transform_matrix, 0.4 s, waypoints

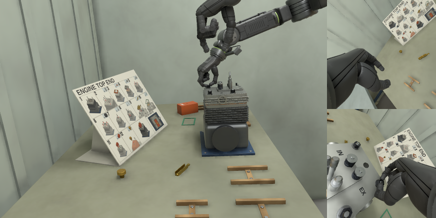R 613 -181 949, 0 0 -100, 73 69 0, 2, tips 14 29 90, 16 50 92, 6 36 54, -8 34 49, -18 33 44. L 453 269 1136, 0 0 -100, -100 0 0, 14, tips 12 -21 104, 13 -59 106, 5 -37 62, -8 -33 55, -18 -33 50. Base. Camera 288 856 1184, 43 -86 -27, -90 -43 -8
right matrix: -0.688 0.725 0.003 0.613 0.725 0.688 -0.001 -0.181 -0.003 0.002 -1.000 0.949; gripper: 0.002; thumb: 0.014 0.029 0.090; index: 0.016 0.050 0.092; middle: 0.006 0.036 0.054; ring: -0.008 0.034 0.049; little: -0.018 0.033 0.044
left matrix: 0.002 -1.000 0.003 0.453 -1.000 -0.002 0.003 0.269 -0.003 -0.003 -1.000 1.136; gripper: 0.014; thumb: 0.012 -0.021 0.104; index: 0.013 -0.059 0.106; middle: 0.005 -0.037 0.062; ring: -0.008 -0.033 0.055; little: -0.018 -0.033 0.050
base: 0.000 0.000 0.000

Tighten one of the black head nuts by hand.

right matrix: -0.472 0.881 0.001 0.614 0.881 0.472 0.002 -0.183 0.001 0.001 -1.000 0.949; gripper: 0.000; thumb: 0.018 0.054 0.071; index: 0.022 0.023 0.069; middle: 0.006 0.037 0.053; ring: -0.008 0.035 0.047; little: -0.018 0.034 0.043
left matrix: 0.002 -1.000 0.003 0.453 -1.000 -0.002 0.003 0.270 -0.003 -0.003 -1.000 1.136; index: 0.012 -0.059 0.105; middle: 0.005 -0.037 0.063; little: -0.018 -0.033 0.049
